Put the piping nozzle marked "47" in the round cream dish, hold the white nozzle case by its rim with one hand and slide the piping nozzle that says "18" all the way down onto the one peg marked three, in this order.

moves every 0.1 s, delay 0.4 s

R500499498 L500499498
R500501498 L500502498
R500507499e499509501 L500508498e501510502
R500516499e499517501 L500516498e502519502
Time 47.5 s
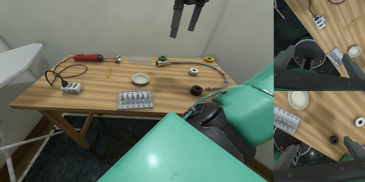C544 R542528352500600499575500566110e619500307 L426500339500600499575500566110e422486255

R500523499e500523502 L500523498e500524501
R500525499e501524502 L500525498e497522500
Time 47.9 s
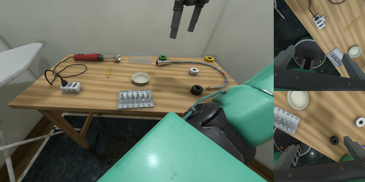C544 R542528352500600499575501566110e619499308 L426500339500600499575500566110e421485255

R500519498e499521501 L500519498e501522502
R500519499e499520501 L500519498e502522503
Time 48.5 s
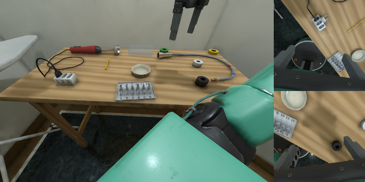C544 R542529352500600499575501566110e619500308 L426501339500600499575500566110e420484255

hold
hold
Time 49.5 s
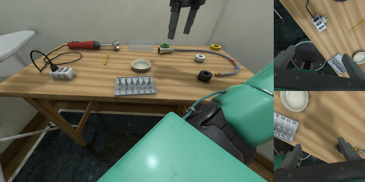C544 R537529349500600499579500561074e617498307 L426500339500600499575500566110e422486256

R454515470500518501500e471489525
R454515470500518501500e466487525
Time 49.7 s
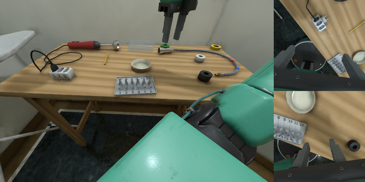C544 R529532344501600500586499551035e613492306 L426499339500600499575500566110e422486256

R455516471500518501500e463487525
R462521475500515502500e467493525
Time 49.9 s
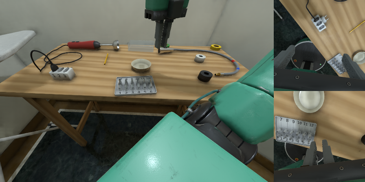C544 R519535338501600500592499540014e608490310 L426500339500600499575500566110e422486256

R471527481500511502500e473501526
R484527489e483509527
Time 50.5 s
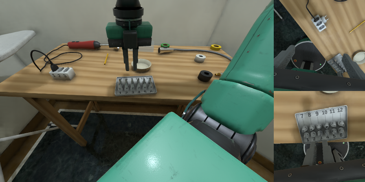C544 R495549323501600501600499508014e588483324 L427499339500600499575500566110e422486256

hold
hold
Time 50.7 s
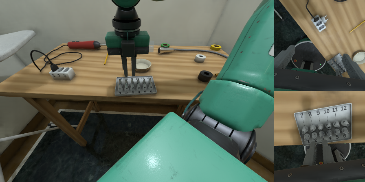C544 R495553323500600500600500507014e587486329 L427500339500600499575500566110e422486256

hold
R500499498
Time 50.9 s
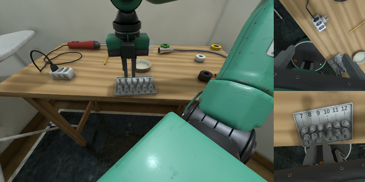C544 R495553323500600500600500507014e586487331 L427500339500600499575500566110e422486256

hold
hold
hold
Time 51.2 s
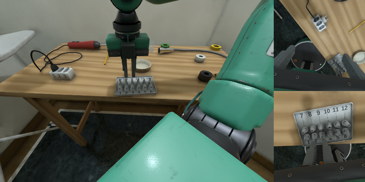C544 R495553323500600500600500507014e587487331 L427500339500600499575500566110e422486256

R503506499
R505514500
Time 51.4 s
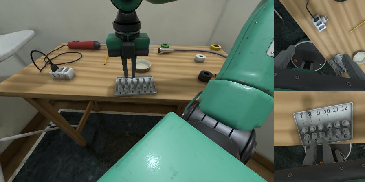C544 R495553323500600500600500507014e587487331 L427500339500600499575500566110e422486256

R505516500500501499500
R503514500
R502511499
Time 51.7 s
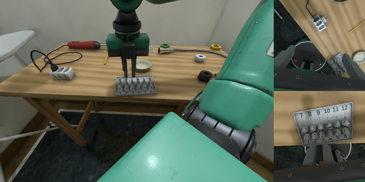C544 R495553323500600500600500507014e587487331 L427500339500600499575500566110e422486256

R501510499
R500510499
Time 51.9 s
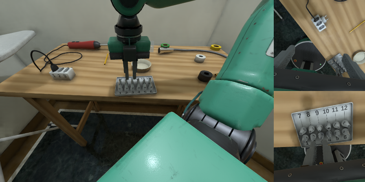C544 R496556323500600500600500507014e587488332 L427500339500600499575500566110e422486256

R500509499
R500505499
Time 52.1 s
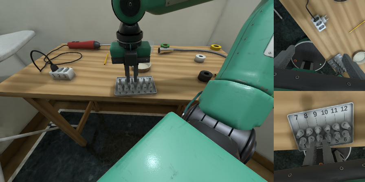C544 R497560323501600500600499507014e587488332 L427500339500600499575500566110e422486256

hold
hold
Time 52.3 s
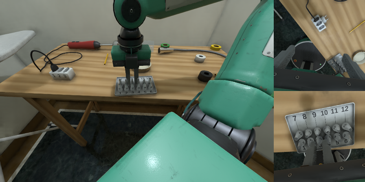C544 R497562323501600500600499507014e587489333 L427500339500600499575500566110e422486256

R500499498500500500497
hold
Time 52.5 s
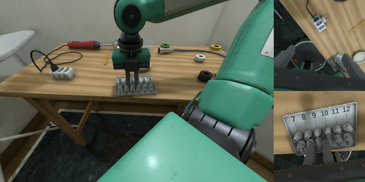C544 R497564323501600500600499506014e586489333 L427500339500600499575500566110e422486256

R500499499500500500497
hold
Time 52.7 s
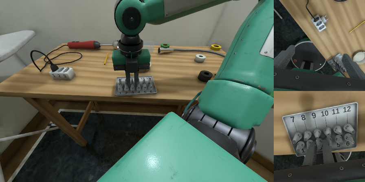C544 R497565323501600500600499506014e586489334 L427500339500600499575500566110e422486256

R500499499500500500497
hold
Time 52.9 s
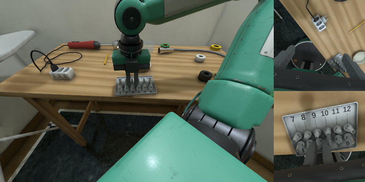C544 R497565323501600500600499506012e586489334 L427500339500600499575500566110e422486256

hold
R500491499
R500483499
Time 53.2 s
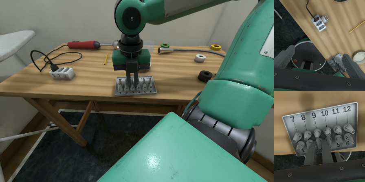C544 R497565323501600500600499506011e586489334 L427500339500600499575500566110e422486256

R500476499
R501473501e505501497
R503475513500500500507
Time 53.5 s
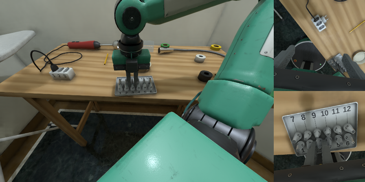C544 R497565323501600500600499506011e586489334 L427500339500600499575500566110e422486256

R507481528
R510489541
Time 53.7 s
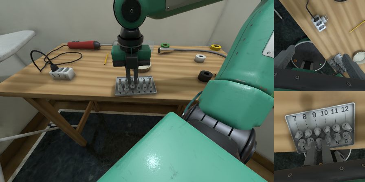C544 R497560323501600500600499507012e587489333 L427500339500600499575500566110e422486256

R512496548
R513500551
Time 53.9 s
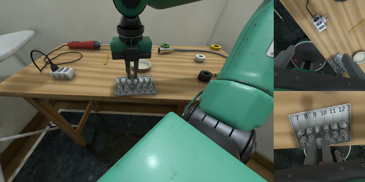C544 R497554324501600500600499507012e588488332 L427499339500600499575500566110e422486256

R513501552
R512502550e504517513
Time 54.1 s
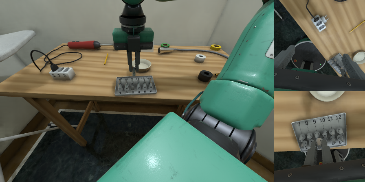C544 R499551332500600499600500507011e591491333 L427499339500600499575500566110e422486256

R510505544e502516512
R507512528
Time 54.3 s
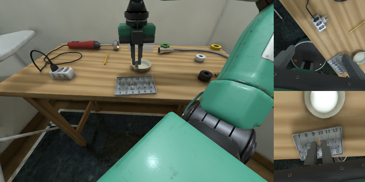C544 R502551342500600499600500507011e593495335 L427499339500600499575500566110e422486256

R503516512
R501511502
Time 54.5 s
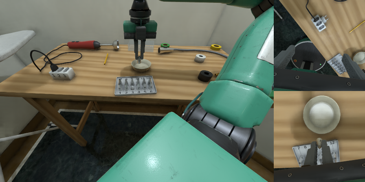C544 R504551353500600499600500507011e595499337 L427499339500600499575500566110e422486256

R500504499
R500500499501500500500
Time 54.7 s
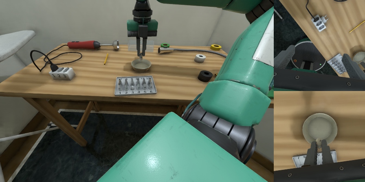C544 R506553362500600499600500507011e596502340 L426499339500600499575500566110e422486256

hold
R499500498
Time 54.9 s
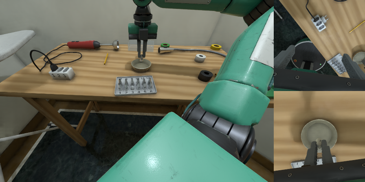C544 R507556364500600499600500507011e596504341 L427499339500600499575500566110e422486256

R499506498
R500512499
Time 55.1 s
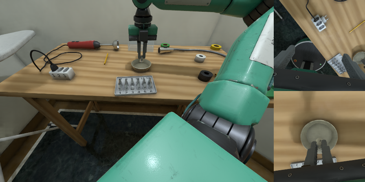C544 R507557364500600500600500507011e596505341 L427499339500600499575500566110e422486256

R500515499
R500513499
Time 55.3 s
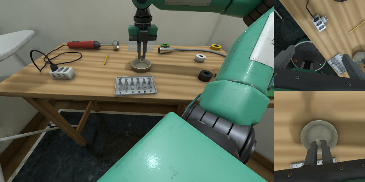C544 R507557364500600500600500507011e597505341 L426499339500600499575500566110e422486256

R500509499
R500506499
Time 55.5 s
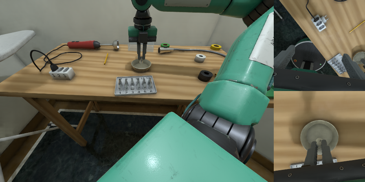C544 R507559364501600500600499507011e596505341 L426499339500600499575500566110e422486256

R500503499
hold
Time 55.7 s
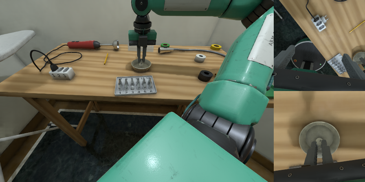C544 R507562364501600500600499507011e597506342 L427499339500600499575500566110e422486256

hold
R500499499500500500511
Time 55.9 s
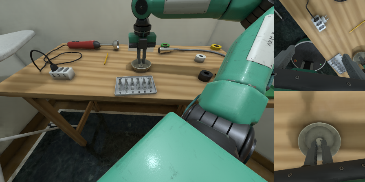C544 R507564364501600500600499507011e597507342 L427499339500600499575500566110e422486256

hold
hold
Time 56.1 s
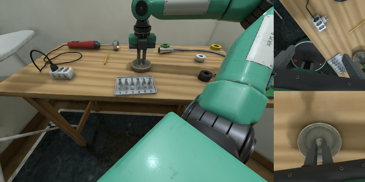C544 R507565364500600500600500507011e597507343 L427499339500600499575500566110e422486256

hold
hold
hold
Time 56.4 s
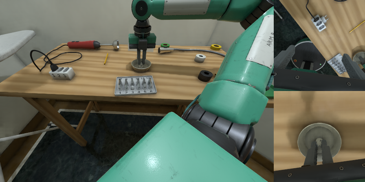C544 R507565364500600500600500507011e597507343 L426499339500600499575500566110e422486256

hold
R500488498 L504504498500498499460
R501476497500500500492 L510509498499495497460
R501470491 L516515497498492494460
R503473483 L522520498497489492460
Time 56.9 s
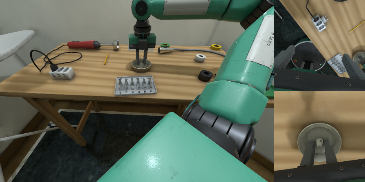C544 R507565364500600500600500507022e597507343 L427499339500600499575500566110e422486256

R506481467 L526525499497487491464
R510490453e514503491 L529526499497485490500
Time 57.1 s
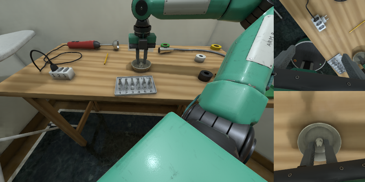C544 R507563364501600500600500507022e597507342 L427500339501600499574500567097e422486255

R512495445 L530526499496485490500
R512497443 L529527499496485490500e490504500
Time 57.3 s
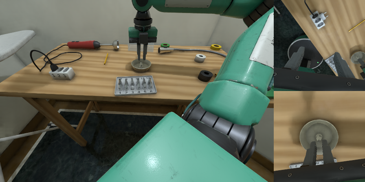C544 R507557362500600500600500507014e597505340 L430503339505600498571498571058e420486255

R512498444 L528527500497485490500e490504499
R511500449 L529526499497485489500e489505499
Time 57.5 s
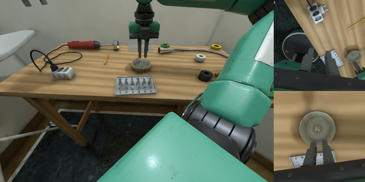C544 R508553356500600500600500507014e599503338 L436509339511599496563496577022e417487254

R507508465 L529527500496486489500e490507501
R503516482 L528527500496486490500
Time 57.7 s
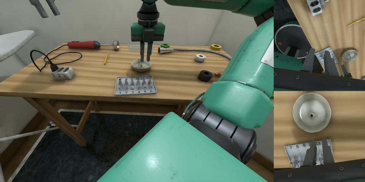C544 R510552345500600500600500507014e602505336 L442514339518598495554495584022e415488254

R501513494 L528527501497485490500
L529526501497485490500
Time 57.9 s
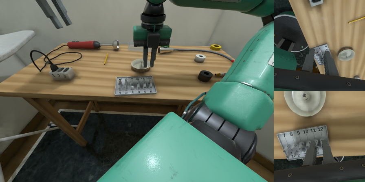C544 R513552334500600500600500507014e605504333 L448520339526596494544493590022e412488253

L529525500497485490500
L528525500497485490500
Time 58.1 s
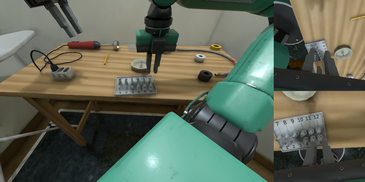C544 R515553326500600501600499507014e606504331 L455526339534594495533493594022e410489254

L527526501497486490500e494507503
L525527502497487491500e497507505
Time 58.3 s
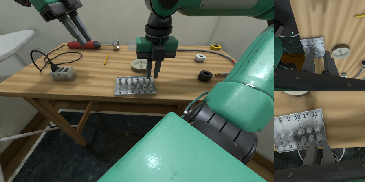C544 R515556324501600500600499507014e607505332 L461532339541591496523494597022e408491253

L525531501498492495500e501508509
L523535500e504510513
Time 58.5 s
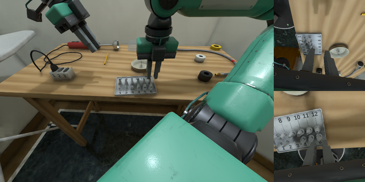C544 R515556324501600500600499507014e607505332 L467538340547588499511496599022e406492253

L518529500e505509512
L512520500e504507509
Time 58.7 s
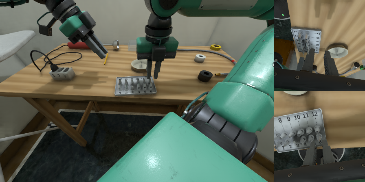C544 R515556324501600500600499507014e607505332 L473544340554584502500498600022e405493254

L506510499e502504505
hold
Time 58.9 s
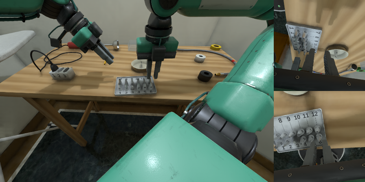C544 R515556324501600500600499507014e607505332 L478550341557582504493500600022e405495255

hold
hold
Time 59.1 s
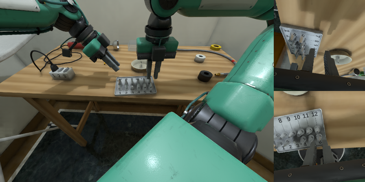C544 R515556324501600500600499507014e607505332 L482557341557582504493500600022e406497258

hold
L500498498
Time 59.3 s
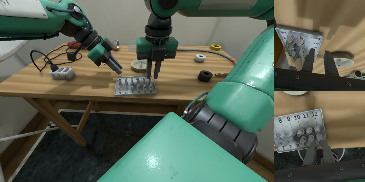C544 R515556324501600500600499507014e607505332 L484560341557582504493500600022e407497259

hold
L500498498
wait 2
